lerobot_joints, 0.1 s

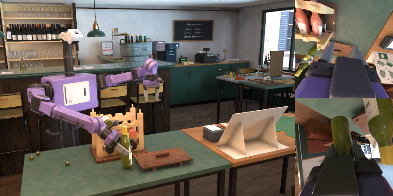R joints 90 26 70 59 105 26 -20, 767 -111 949, 63 47 -62, -59 81 0, 53. L joints 105 42 93 75 -33 -133 -121, 581 260 1123, 0 0 -100, 41 91 0, 61. Torso joints 760. Base. Camera 1741 -942 1507, -69 69 -22, 71 70 -2
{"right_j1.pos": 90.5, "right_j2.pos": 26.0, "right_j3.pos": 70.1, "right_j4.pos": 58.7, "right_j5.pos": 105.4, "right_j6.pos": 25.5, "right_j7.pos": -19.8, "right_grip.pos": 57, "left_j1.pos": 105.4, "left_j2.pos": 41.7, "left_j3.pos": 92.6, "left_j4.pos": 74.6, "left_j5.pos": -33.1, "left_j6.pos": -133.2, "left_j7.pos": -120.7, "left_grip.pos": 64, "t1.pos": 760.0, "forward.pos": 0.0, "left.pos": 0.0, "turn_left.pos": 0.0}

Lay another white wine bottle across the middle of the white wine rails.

{"right_j1.pos": 90.9, "right_j2.pos": 26.3, "right_j3.pos": 69.9, "right_j4.pos": 59.2, "right_j5.pos": 105.2, "right_j6.pos": 25.4, "right_j7.pos": -19.4, "right_grip.pos": 46, "left_j1.pos": 105.4, "left_j2.pos": 41.8, "left_j3.pos": 92.6, "left_j4.pos": 74.9, "left_j5.pos": -33.1, "left_j6.pos": -133.2, "left_j7.pos": -120.6, "left_grip.pos": 64, "t1.pos": 760.2, "forward.pos": 0.0, "left.pos": 0.0, "turn_left.pos": 0.0}
